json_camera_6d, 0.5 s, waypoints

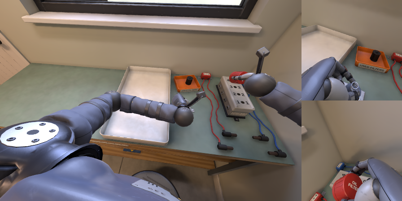R 439 -111 545, -4 -23 97, 100 -4 3, 50, tips 15 13 124, 24 78 125, 7 78 126, -10 43 56, -22 42 51. L 198 6 626, 62 13 78, 52 67 -53, 6, tips 16 -32 124, 16 -60 125, 7 -45 63, -10 -42 56, -22 -42 51. Base. Head 26 51. Camera 577, 0 -63 -78
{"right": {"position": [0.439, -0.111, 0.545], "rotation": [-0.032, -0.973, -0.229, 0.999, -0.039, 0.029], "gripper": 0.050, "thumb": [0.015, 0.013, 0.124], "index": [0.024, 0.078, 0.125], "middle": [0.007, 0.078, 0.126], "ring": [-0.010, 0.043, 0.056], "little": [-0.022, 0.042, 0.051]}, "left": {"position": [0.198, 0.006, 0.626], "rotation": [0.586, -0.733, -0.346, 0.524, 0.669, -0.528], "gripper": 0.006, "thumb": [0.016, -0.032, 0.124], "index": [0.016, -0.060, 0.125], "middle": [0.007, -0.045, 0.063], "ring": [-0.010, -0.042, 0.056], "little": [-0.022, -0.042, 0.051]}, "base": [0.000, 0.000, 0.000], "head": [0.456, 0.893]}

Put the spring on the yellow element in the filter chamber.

{"right": {"position": [0.439, -0.111, 0.544], "rotation": [-0.032, -0.973, -0.230, 0.999, -0.039, 0.029], "gripper": 0.035, "thumb": [0.018, 0.047, 0.116], "index": [0.022, 0.061, 0.122], "middle": [0.007, 0.061, 0.121], "ring": [-0.010, 0.043, 0.055], "little": [-0.022, 0.042, 0.050]}, "left": {"position": [0.198, 0.010, 0.630], "rotation": [0.586, -0.733, -0.346, 0.524, 0.669, -0.528], "gripper": 0.000, "thumb": [0.017, -0.043, 0.120], "index": [0.018, -0.048, 0.121], "middle": [0.007, -0.045, 0.063], "ring": [-0.011, -0.042, 0.056], "little": [-0.022, -0.042, 0.051]}, "base": [0.000, 0.000, 0.000], "head": [0.456, 0.893]}
